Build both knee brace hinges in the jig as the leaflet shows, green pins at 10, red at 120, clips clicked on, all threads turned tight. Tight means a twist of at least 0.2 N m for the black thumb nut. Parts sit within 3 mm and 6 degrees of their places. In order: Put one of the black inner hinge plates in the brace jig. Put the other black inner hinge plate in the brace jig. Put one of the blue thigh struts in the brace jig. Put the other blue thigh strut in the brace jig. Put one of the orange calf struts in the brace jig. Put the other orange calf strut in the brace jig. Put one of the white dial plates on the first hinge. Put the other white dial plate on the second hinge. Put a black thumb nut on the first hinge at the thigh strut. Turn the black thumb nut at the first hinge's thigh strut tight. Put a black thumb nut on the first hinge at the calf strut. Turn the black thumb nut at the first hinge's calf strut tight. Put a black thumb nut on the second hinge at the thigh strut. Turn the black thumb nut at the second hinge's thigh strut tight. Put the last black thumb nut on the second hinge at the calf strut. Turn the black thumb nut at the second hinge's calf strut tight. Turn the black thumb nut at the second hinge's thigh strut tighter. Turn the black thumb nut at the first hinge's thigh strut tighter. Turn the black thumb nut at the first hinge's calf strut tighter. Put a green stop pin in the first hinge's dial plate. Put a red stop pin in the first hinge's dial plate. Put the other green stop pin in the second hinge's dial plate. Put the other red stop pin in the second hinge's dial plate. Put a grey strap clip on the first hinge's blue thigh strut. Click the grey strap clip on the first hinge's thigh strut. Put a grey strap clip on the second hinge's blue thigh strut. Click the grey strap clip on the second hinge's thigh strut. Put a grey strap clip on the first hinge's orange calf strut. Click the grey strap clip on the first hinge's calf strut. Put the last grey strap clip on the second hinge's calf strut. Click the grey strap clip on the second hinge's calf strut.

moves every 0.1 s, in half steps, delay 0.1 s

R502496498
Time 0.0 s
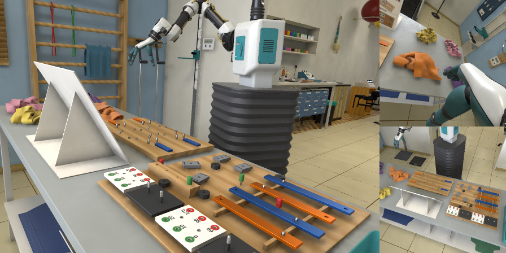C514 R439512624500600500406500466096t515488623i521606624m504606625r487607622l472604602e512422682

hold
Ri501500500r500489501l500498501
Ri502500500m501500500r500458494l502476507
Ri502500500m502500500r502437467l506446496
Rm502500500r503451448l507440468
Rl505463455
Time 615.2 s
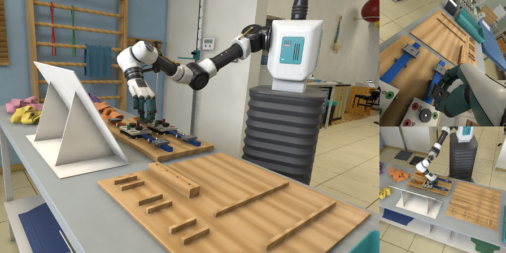C514 R463555494500600500558500419027t515525624i523567625m507568626r490543556l478542551e509519557

B482483473
B488488482
B494494491
hold
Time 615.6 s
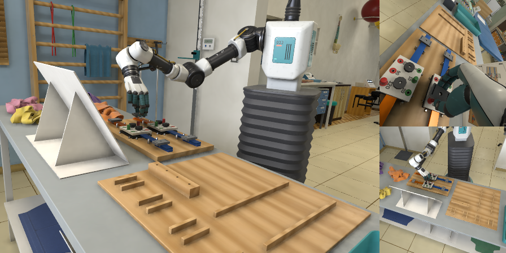C514 R456554514500600499552500415027t515525624i523567625m507568626r490543556l478542551e505519577

hold
hold
hold
hold
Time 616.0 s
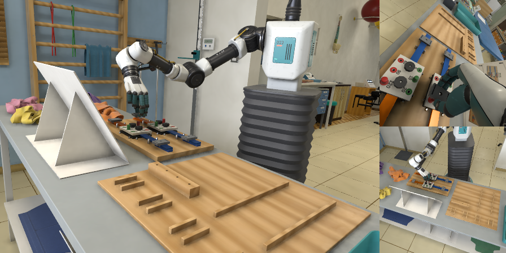C514 R456555513500600500552500415027t515525624i523567625m507568626r490543556l478542551e505519577

hold
hold
hold
R500496520500498500500
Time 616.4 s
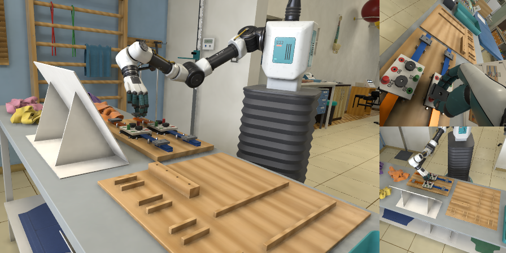C514 R456555514500600500552500415027t515525624i523567625m507568626r490543556l478542551e505519577

R496496545500496500500
R490496579500492500500
R490496599500490500500
R486496612500488500500
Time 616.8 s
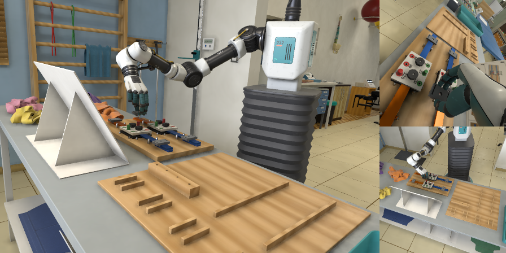C514 R454555524500600500555500417027t515525624i523567625m507568626r490543556l478542551e503519584

R488496612500488500500
R488496610500488500500
R489498606500490500500
R491510583500492500500
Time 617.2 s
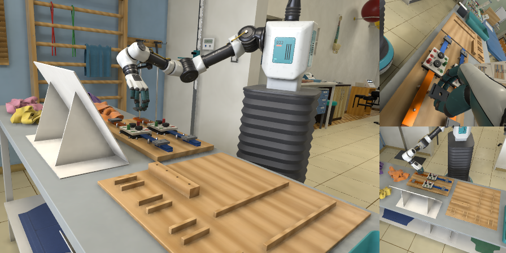C514 R451555546499600500562500421027t515525624i523567625m507568626r490543556l478542551e500515604

R494526554
R499538527502498498500
R501536508
R504522499
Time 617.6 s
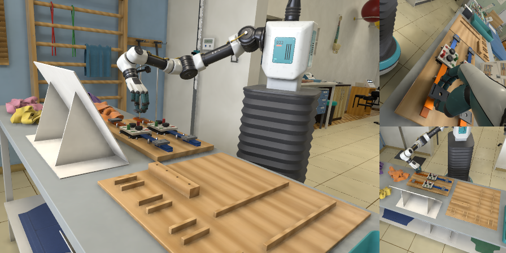C514 R450561556500600500564500423027t515525624i523567625m507568626r490543556l478542551e499512613

R504506499
hold
hold
R504500501498500502500
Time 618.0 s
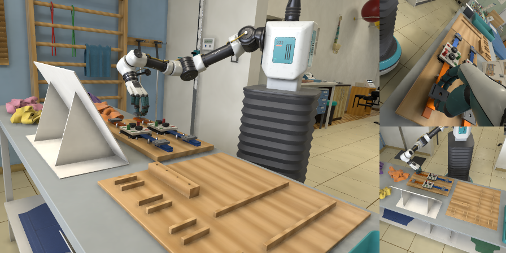C514 R450563556500600500564500423027t515525624i523567625m507568626r490543556l478542551e500514612

R506504501497502505500
R507506503496502503500
R504506501
R502506502498500500500
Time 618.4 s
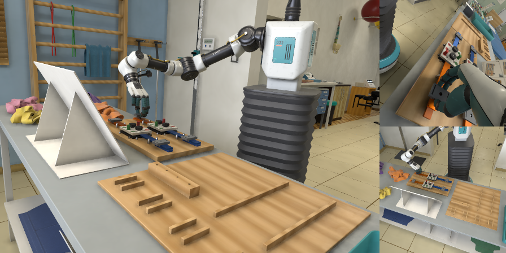C514 R450564556499600499563500423027t515525624i523567625m507568626r490543556l478542551e500514614

R504506499
R502506502
hold
R502500500
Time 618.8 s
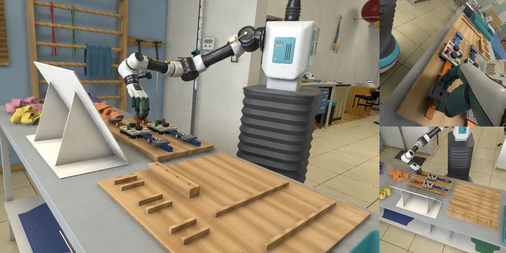C514 R450566556499600498563499423027t515525624i523567625m507568626r490543556l478542551e501515614

hold
hold
R504496501
hold
hold
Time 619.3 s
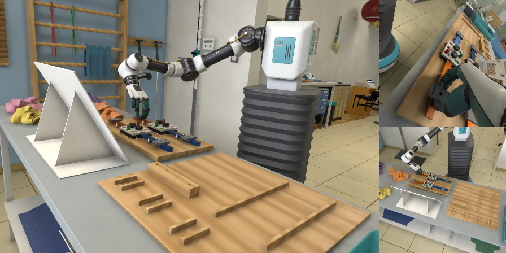C514 R450567556499600498563499423027t514525624i523567625m507568626r490543556l478542551e501515614

Rt501506499i500497500m500496499
Rt501500500i500500501m500499500
Rt500498500i500502500m500502500
Rt500496500i500504500m500504500
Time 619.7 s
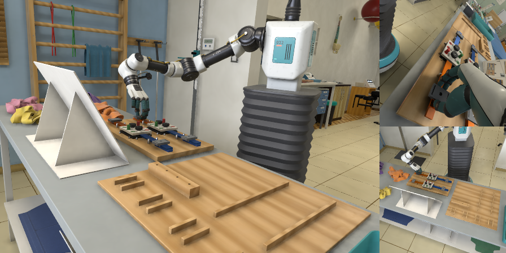C514 R450567556499600498563499423030t515524624i524568626m507568626r490543556l478542551e501515614

Rm500504500
Ri500502500
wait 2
R504492499
R504488499
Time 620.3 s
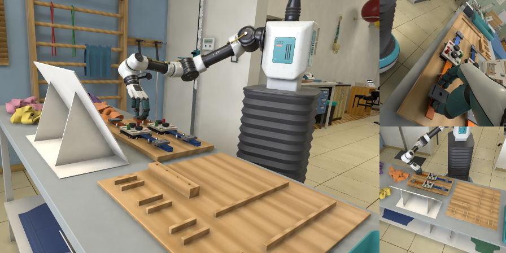C514 R450567556499600498563499423036t515521624i524572626m507572626r490543556l478542551e501515614

R502482502502500500500i500501500m500501500r500498502l500499502
R500478502504500497500r500499504l500499503
R498478500r500497504l501498506
Rm500500499r500499506l500499504
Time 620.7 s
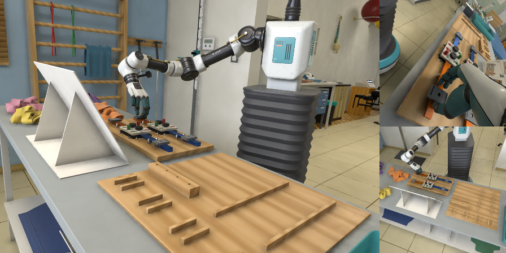C514 R450564556499600499564500423037t515520624i524572626m507573626r490542558l478541552e500514614

R502494500502500500500r500500504l500500502
Rr500500504l500500502
Rt500505500i500494500m500495500r500500503l501499503
R504496501l501499503
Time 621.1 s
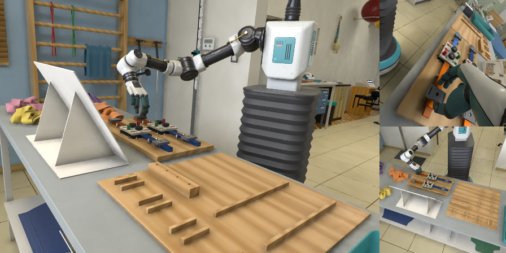C514 R449563556500600500563500423038t515520624i524572626m507573625r490541564l478540557e500514612

Rt500505500i500494500m500495500
Rt500504500i500494500m500495500
Rt500504500i500494500m500495500
Rt500504500i500494500m500495500
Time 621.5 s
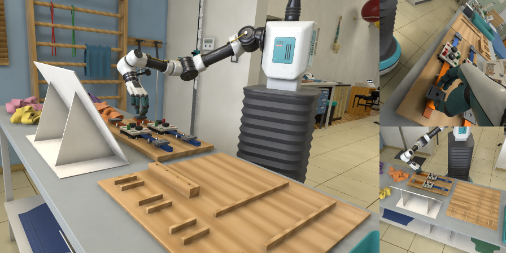C514 R450563556500600500563500423023t515527624i524564626m507566625r490540566l479539559e500514612

Rt500505500i500494500m500495500
Rt500505500i500494500m500495500
Rt500505500i500493499m500495500
Rt500505500i500493499m500495500
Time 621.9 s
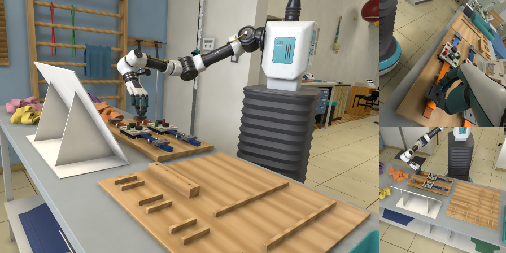C514 R450563556500600500564500423012t515532624i524557626m507560625r490540566l479539559e500514612

Rt500505500m500495500
Rt500505500m500495500
Rt500505500m500495500
Rt500505500
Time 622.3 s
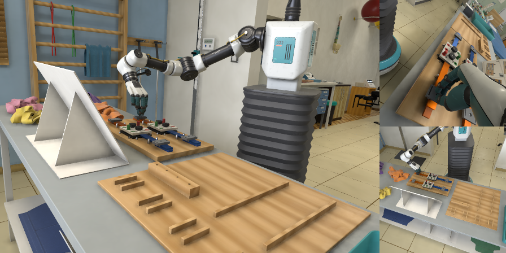C514 R450563556500600500564500423000t515538625i524551625m507554625r490540566l479539559e500514612

R502500502t500503499i499499500m500498499
R502504502t501508497i499496499m499496498r500500499l500500499
R504510499t501512495i498494498m499494497r500500497l501500497
R504512499t500504498i500498499m500498499
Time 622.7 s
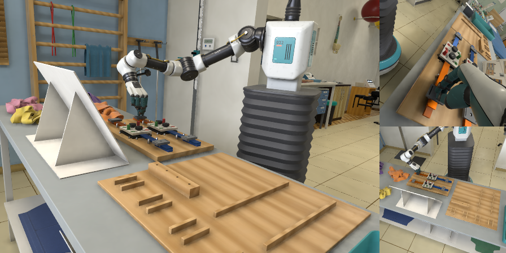C514 R449564556500600500564500423000t515541624i524550625m506551625r490540566l479539559e500514612

R504512501t500503499r500500497l501500497
R502514502t501508498i499497499m500497499r500500497
R502518502t501513495i498494498m499494497l500500498
R502522502500500500500t501514495r500500497l500501498
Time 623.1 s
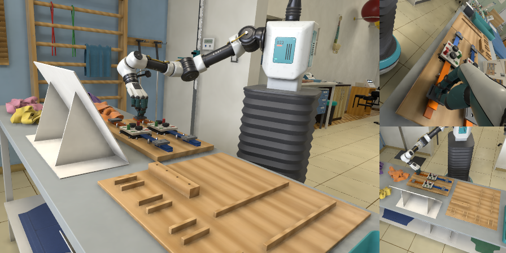C514 R450565556500600500564500423000t515542624i524549625m507550624r490540562l479539556e500515611

R502524502l500501498
Rr500501497l500501498
hold
hold
